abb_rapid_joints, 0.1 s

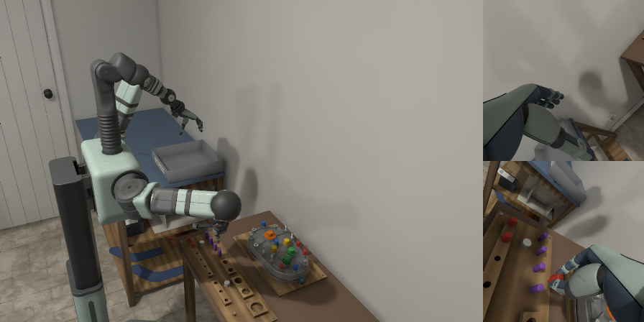R joints 110 49 38 128 15 15 -87, 388 -132 87, -1 0 -100, 54 84 -1, 1, tips 13 31 105, 13 51 105, 6 37 54, -9 36 49. L joints 158 -11 -47 120 -45 -11 -11, 462 332 347, 0 0 -100, -100 0 0, 81, tips 13 10 103, 18 -89 104, 3 -89 105, -11 -90 102. Torso joints 825. Base. Camera -140 -1276 1108, 42 78 -47, 89 -46 3
T_ROB_R: MoveAbsJ [109.9,49.4,37.7,127.6,15.3,14.9,-86.8], vmax, fine, tool0;
T_ROB_R: g_MoveTo 0.6;
T_ROB_R: Set_thumb [12.6,31.0,104.9];
T_ROB_R: Set_index [13.3,51.0,105.5];
T_ROB_R: Set_middle [5.5,37.4,54.4];
T_ROB_R: Set_ring [-8.8,35.6,48.7];
T_ROB_L: MoveAbsJ [157.8,-10.9,-47.1,119.6,-45.0,-10.5,-11.2], vmax, fine, tool0;
T_ROB_L: g_MoveTo 80.6;
T_ROB_L: Set_thumb [12.6,10.3,103.3];
T_ROB_L: Set_index [17.8,-89.0,104.3];
T_ROB_L: Set_middle [3.4,-89.5,105.3];
T_ROB_L: Set_ring [-10.6,-90.1,102.1];
Set_torso [825.2];
Set_base [0.0,0.0,0.0];

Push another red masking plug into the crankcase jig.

T_ROB_R: MoveAbsJ [110.7,50.8,39.9,124.6,18.1,16.1,-79.9], vmax, fine, tool0;
T_ROB_R: g_MoveTo 0.0;
T_ROB_R: Set_thumb [13.6,39.1,102.7];
T_ROB_R: Set_index [14.3,42.3,102.5];
T_ROB_R: Set_middle [5.5,37.7,54.2];
T_ROB_R: Set_ring [-8.7,35.0,49.1];
T_ROB_L: MoveAbsJ [157.9,-10.9,-47.1,119.6,-45.1,-10.6,-11.2], vmax, fine, tool0;
Set_base [-0.1,0.0,0.0];
